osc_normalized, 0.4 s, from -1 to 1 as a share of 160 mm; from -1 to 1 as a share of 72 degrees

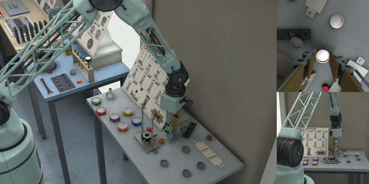R 744 -266 905, 0 0 -100, -92 -38 0, 37. Camera 6 -1200 2047, 40 68 -61, 86 -51 0

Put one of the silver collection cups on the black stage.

[-0.322, 0.230, 0.230, -0.003, 0.001, -0.089, 0.62]
